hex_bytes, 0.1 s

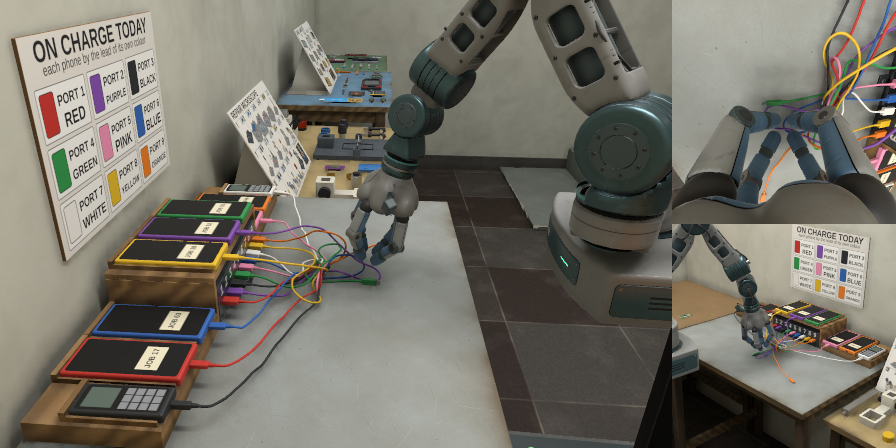R 64 472 894, -26 97 3, -58 -18 80, 19, tips 0 -19 158, 19 0 157, 0 19 157, -19 0 157. Base. Camera 530, 0 42 91, 100 0 0

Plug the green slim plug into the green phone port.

800800800800800800E1C800800800800800800800800800800800800800800800
